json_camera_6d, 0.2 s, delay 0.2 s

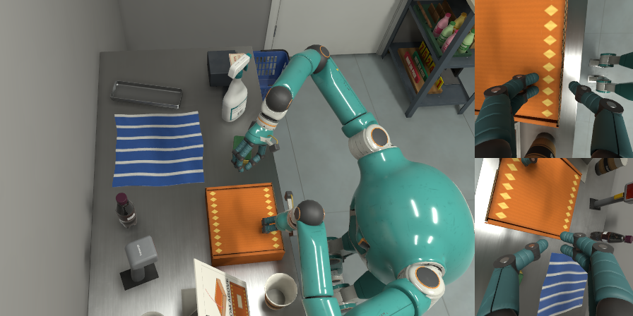R 20 25 1321, -41 81 42, -72 -1 -69, 18, tips 0 -18 144, 12 18 145, -12 18 145. L 122 207 1321, -25 28 93, 97 2 26, 46, tips 0 32 145, 12 -31 146, -12 -32 146. Base. Camera 1307, 7 -53 -85
{"right": {"position": [0.020, 0.025, 1.321], "rotation": [0.559, 0.587, -0.586, -0.721, -0.006, -0.693], "gripper": 0.018, "thumb": [0.000, -0.018, 0.144], "index": [0.012, 0.018, 0.145], "middle": [-0.012, 0.018, 0.145]}, "left": {"position": [0.122, 0.207, 1.321], "rotation": [-0.057, -0.959, 0.276, 0.965, 0.018, 0.260], "gripper": 0.046, "thumb": [0.000, 0.032, 0.145], "index": [0.012, -0.031, 0.146], "middle": [-0.012, -0.032, 0.146]}, "base": [0.000, 0.000, 0.000]}

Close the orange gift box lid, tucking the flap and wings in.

{"right": {"position": [0.021, 0.021, 1.324], "rotation": [0.559, 0.587, -0.586, -0.721, -0.006, -0.693], "gripper": 0.026, "thumb": [0.000, -0.022, 0.145], "index": [0.012, 0.021, 0.146], "middle": [-0.012, 0.021, 0.146]}, "left": {"position": [0.123, 0.207, 1.320], "rotation": [-0.059, -0.959, 0.276, 0.968, 0.013, 0.252], "gripper": 0.044, "thumb": [0.000, 0.032, 0.145], "index": [0.012, -0.031, 0.146], "middle": [-0.012, -0.027, 0.146]}, "base": [0.000, 0.000, 0.000]}
